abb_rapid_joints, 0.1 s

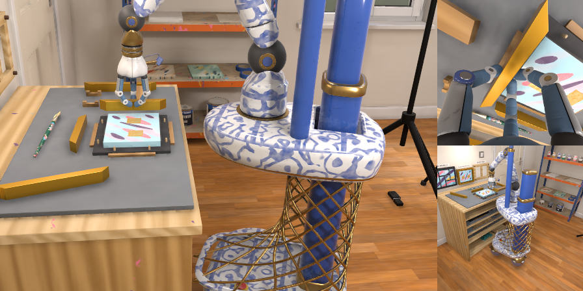R joints -9 18 7 119 -8 42 -88, 442 88 869, 4 -5 -100, -34 94 -6, 17, tips 0 -22 147, 10 9 144, -10 9 144. Torso joints 460. Base. Camera -79 1377 1391, 17 -88 -43, -98 -21 3
MoveAbsJ [-8.7,17.7,7.3,119.1,-8.4,42.0,-87.9], vmax, fine, tool0;
g_MoveTo 17.0;
Set_thumb [0.0,-22.5,146.5];
Set_index [10.0,9.0,143.9];
Set_middle [-10.0,9.0,143.8];
Set_torso [460.2];
Set_base [0.0,0.0,0.0];

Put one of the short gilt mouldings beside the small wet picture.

MoveAbsJ [-10.0,18.1,7.2,119.5,-9.3,41.4,-86.0], vmax, fine, tool0;
g_MoveTo 2.4;
Set_thumb [0.0,-13.4,142.6];
Set_index [8.0,4.3,141.7];
Set_middle [-7.9,4.0,141.9];
Set_base [0.1,0.0,0.0];
